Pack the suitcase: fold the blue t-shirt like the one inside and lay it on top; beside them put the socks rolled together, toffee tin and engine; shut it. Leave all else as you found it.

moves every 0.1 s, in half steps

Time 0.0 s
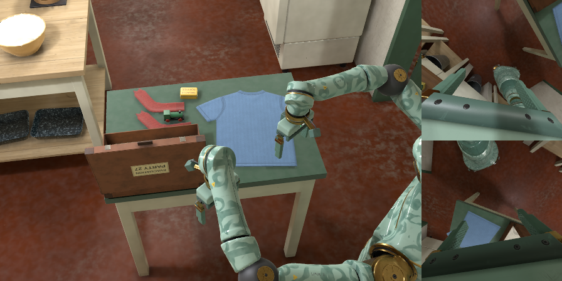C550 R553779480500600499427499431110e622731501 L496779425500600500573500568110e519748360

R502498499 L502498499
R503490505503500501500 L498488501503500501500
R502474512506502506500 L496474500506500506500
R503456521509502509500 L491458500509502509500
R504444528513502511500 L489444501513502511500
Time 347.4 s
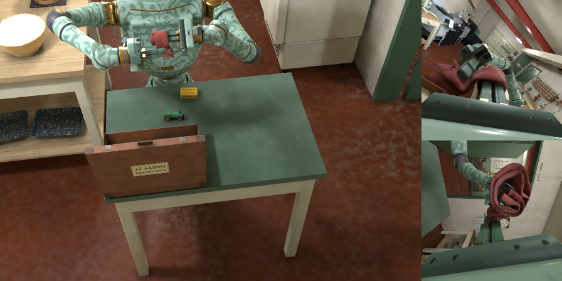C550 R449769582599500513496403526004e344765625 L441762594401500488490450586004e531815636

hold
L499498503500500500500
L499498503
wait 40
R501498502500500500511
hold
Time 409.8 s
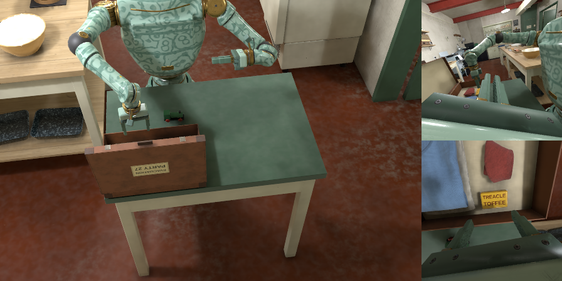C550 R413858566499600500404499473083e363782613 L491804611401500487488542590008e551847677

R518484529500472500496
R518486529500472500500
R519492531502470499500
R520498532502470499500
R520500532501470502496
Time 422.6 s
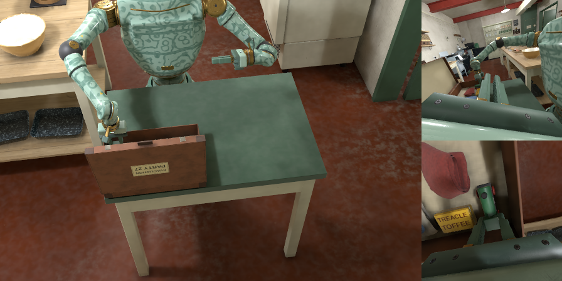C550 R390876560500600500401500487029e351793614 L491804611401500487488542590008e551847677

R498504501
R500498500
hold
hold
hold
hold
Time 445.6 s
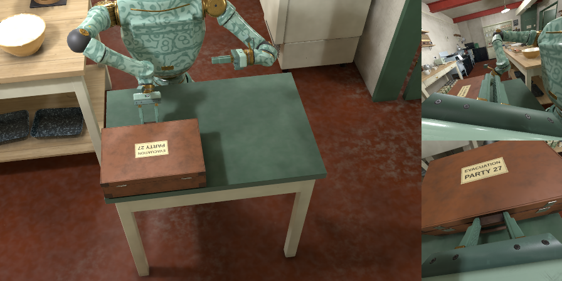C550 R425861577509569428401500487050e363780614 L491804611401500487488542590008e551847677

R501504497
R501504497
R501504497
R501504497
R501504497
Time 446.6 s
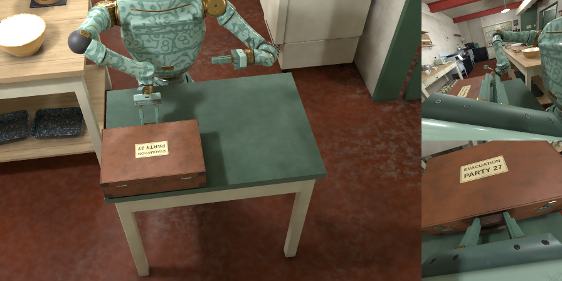C550 R425863577509569428401499487050e363781614 L491804611401500487488542590008e551847677

hold
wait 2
R501498497499502498500
hold
hold
R499496498
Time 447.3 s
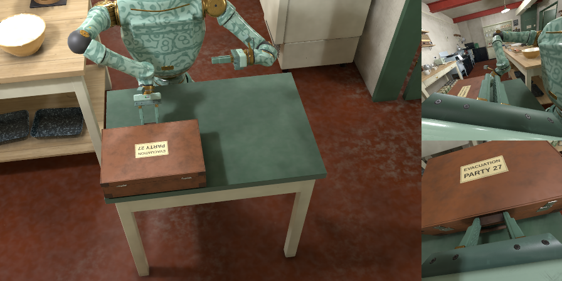C550 R425863577509569428401500487050e363781614 L491804611401500487488542590008e551847677

hold
hold
R500496500
hold
hold
R500496500
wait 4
R500500500
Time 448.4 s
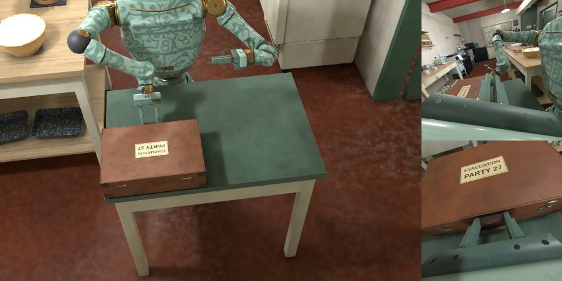C550 R425862577509569428401500487050e363781614 L491804611401500487488542590008e551847677

hold
R501502502
hold
R501502502
hold
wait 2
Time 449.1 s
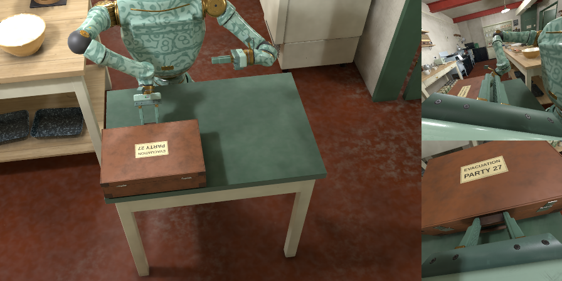C550 R425863577509569428401500487050e363781614 L491804611401500487488542590008e551847677

R501500502500502500511 L501498502500500500508
R501500502502502499520 L501498502500500500515
hold
R497498504500502500505 L498500501500500500506
R498494508
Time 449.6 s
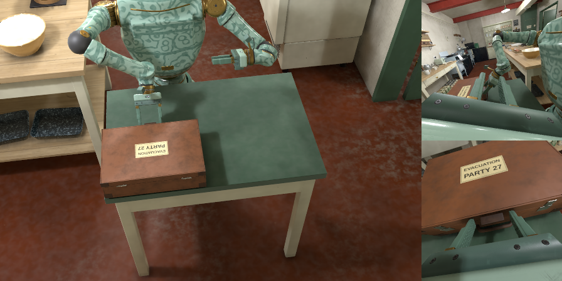C550 R425862578508569428401500488075e363781613 L491804611401500487488542590029e551847677

R497488515 L500500500500500500507
R496484518503500501500
R496484518505500502506 L499498503500500500506
R496480518507500501500
R495476523507500501505 L500498500500500500507
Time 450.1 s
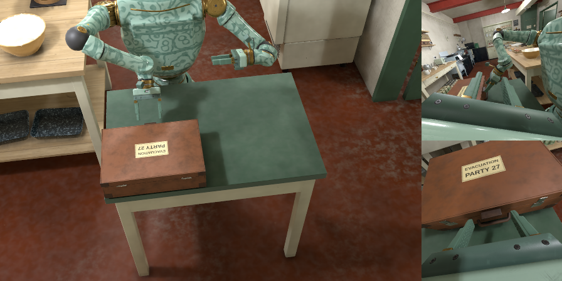C550 R424858583508572431401500488086e361778615 L491804611401500487488542590049e551847677

R493472524510500501500
R493468524510500501503 L499500503500500500506
R494464522510500501500 L499500503
R492462518512500500503e480470518 L500498500500500500507
R491460516512500500500 L500498500
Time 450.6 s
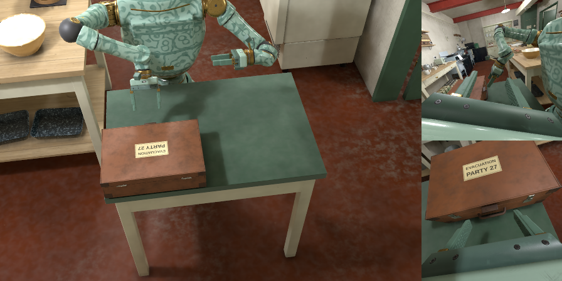C550 R422849588508578438401500488092e356771619 L491804611401500487488542590062e551847677

R493458516510500501500 L498500501500500500506
R492456514510500501500
R491456512510500501504 L501498502500500500507
R490458510510502501500
R491460509510502501500 L498498501499500498506
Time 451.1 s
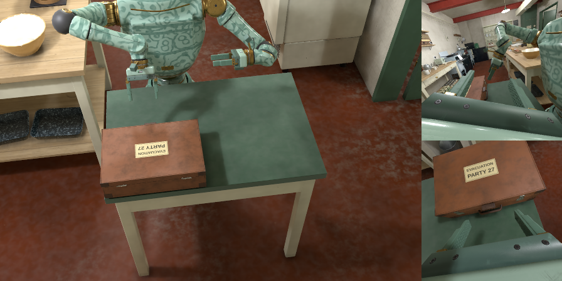C550 R420838591507583445401500488096e350764624 L491804611401500487488542590075e551847677

R492462507508500502500
R493464504507500501503 L501500502500500500507
R495470503507500501500 L501500502
R496476500
R497486499503500501500
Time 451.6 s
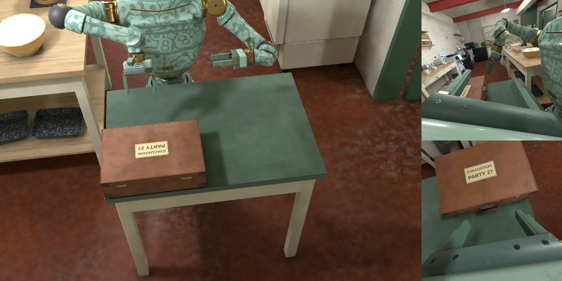C550 R418830592506586450401500488099e347761627 L491804611401500487488542590088e551847677

hold
hold
hold
hold
hold
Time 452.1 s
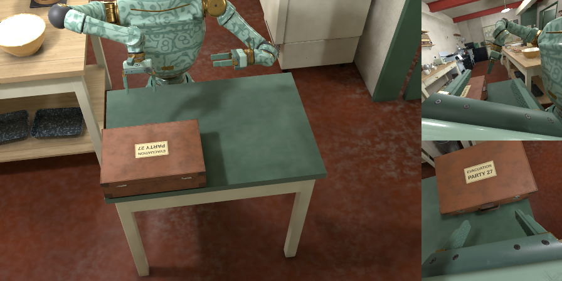C550 R418829592506587451401500488099e347761627 L491804611401500487488542590088e551847677

hold
hold
hold
hold
hold
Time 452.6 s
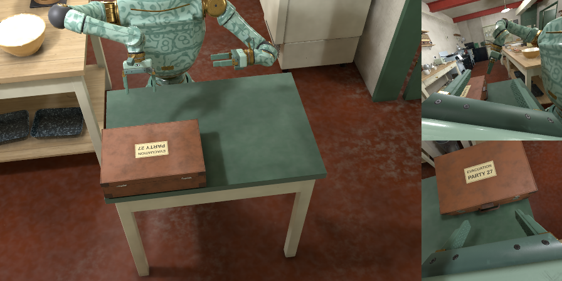C550 R418829592506587451401500488099e347761627 L491804611401500487488542590088e551847677

done
